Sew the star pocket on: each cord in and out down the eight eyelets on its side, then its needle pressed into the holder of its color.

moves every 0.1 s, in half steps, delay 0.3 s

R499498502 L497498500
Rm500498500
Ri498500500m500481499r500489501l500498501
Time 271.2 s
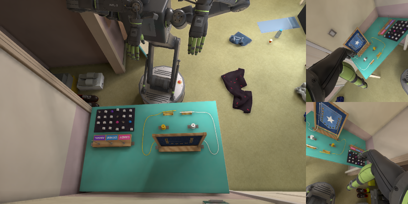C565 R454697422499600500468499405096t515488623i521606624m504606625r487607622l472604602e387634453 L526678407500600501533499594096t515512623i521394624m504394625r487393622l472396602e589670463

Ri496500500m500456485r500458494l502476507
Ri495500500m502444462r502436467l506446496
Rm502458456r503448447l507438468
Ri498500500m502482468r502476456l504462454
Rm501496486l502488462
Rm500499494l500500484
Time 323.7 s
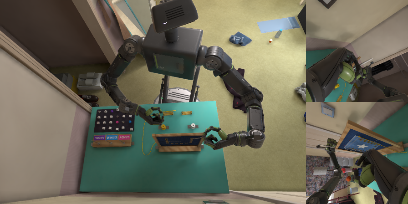C565 R483726336597493523523547415006t517532606i518562608m507543574r490540566l478539559e391745406 L528705302422493562563492578000t523462607i520448608m507455563r490457556l478458550e604738357

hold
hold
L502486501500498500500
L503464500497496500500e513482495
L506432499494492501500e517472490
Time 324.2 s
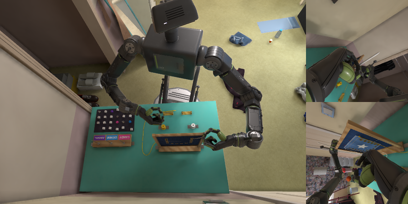C565 R483726336597493523523546415006t517532606i518562608m507543574r490540566l478539559e391745406 L528710302422493562562489578000t522462607i520448608m507455563r490457556l478458550e603740359

L506412499493490503500e516468484
L506400499490488503500
L505396496489484502500
L509392494488482503500
L511394495488482503500
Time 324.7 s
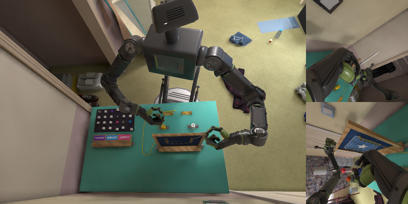C565 R483726335597493523523547415006t517532606i518562608m507543574r490540566l478539559e391745406 L530698301419495558558492581000t521462607i520448608m507455563r490457556l478458550e607735356

L511394495488480503500
L510394497485478504500
L510396497485478504500
L511396495485478504500e517440493
L511394495484476506500e516436494
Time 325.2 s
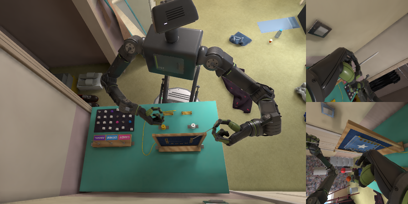C565 R483726335597493523523547415006t517532606i518562608m507543574r490540566l478539559e391745406 L532670298410499544544503590000t521462607i520448608m507455563r490457556l478458550e611722351

L511396495484476506500
L513396495484476506500t497493496i501510492
L513396495484474506500
L511396495484474506500
L511396495481474506500
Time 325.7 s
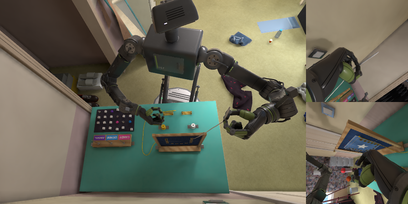C565 R483726335597493523523547415006t517532606i518562608m507543574r490540566l478539559e391745406 L535642295403500524524519595000t521462607i520448608m507455563r490457556l478458550e615705348

L512396497481472506500
L513396495481472506500
L512396497481472506500
L512396497481472506500
L512396497481470506500
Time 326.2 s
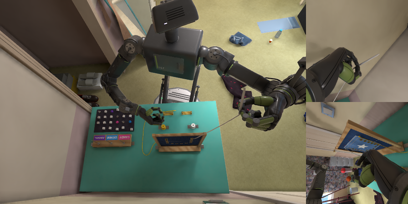C565 R483726335597493523523547415006t517532606i518562608m507543574r490540566l478539559e391745406 L538614292400498500500535594000t519462606i520448608m507455563r490457556l478458550e610692340

L512398494481470506500
L512398494481470506500
L512400494481470506500
L511400495481470506500
L512400494479470505500
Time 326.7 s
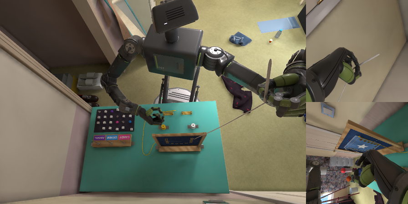C565 R483726335597493523523547415006t517532606i518562608m507543574r490540566l478539559e391745406 L542586288404491475474551582000t519462606i520448608m507455563r490457556l478458550e599677332

L512400494478470507500
L510404493480470508500e457438509
L507410493481472506500e459440513
L508418496482474504500
L505436496487480505500
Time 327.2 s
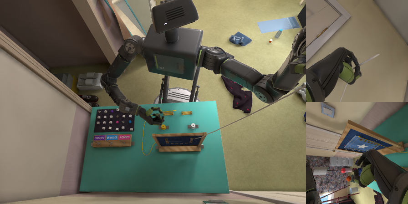C565 R483726335597493523523547415006t517532606i518562608m507543574r490540566l478539559e391745406 L546559284414480452452563561000t519462606i520448608m507455563r490457556l478458550e587659330

L505458496490486503500
L503478500
L502492501499498502500
hold
L499498504499500502500
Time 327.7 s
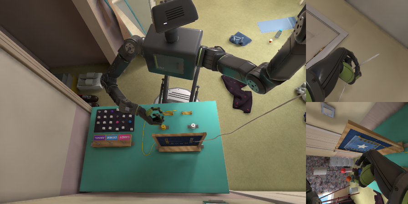C565 R483726336597493523524546415006t517532606i518562608m507543574r490540566l478539559e391745406 L549539282426470439439569540000t519462606i520448608m507455563r490457556l478458550e577646334

L498498503
hold
hold
hold
hold
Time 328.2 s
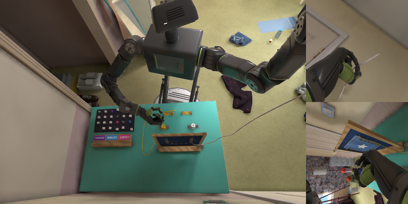C565 R483726335597493523523547415006t517532607i518562608m507543574r490540566l478539559e391745406 L549538281427468439438568539000t519462606i520448608m507455563r490457556l478458550e576645334

L499492504
L502488504
L499486504
L499486504
L499486502
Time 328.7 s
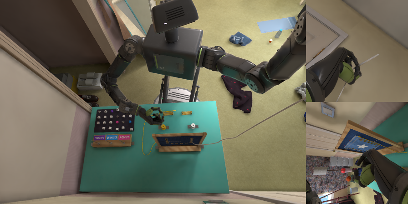C565 R483726335597493523523547415006t517532606i518562608m507543574r490540566l478539559e391744406 L549538281427468439438568539000t519462606i520448608m507455563r490457556l478458550e576644334

L500488503
L500488503
L500486503
L499486504
L499486504
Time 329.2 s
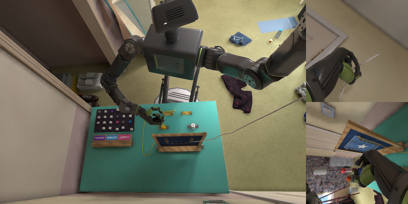C565 R483726335597493523523547415006t517532606i518562608m507543574r490540566l478539559e391744406 L550535281427468439438568539000t519462606i520448608m507455563r490457556l478458550e574641336

L500486503
L500486503
L500488503
L502488504
L502486504
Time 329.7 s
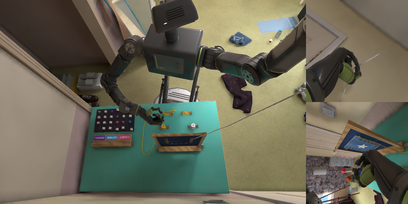C565 R483726335597493523523547415006t517532606i518562608m507543574r490540566l478539559e391744406 L550531281427468439438568539000t519462606i520448608m507455563r490457556l478458550e571637339

L500486503
L499484504
L498500506
hold
hold
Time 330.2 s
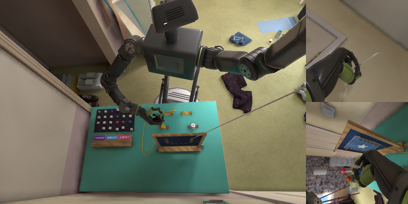C565 R483726335597493523523547415006t517532606i518562608m507543574r490540566l478539559e391745406 L551529280427468439438568539000t519463606i520449607m507455563r490457556l478458550e568633343

hold
L498498506
hold
hold
hold
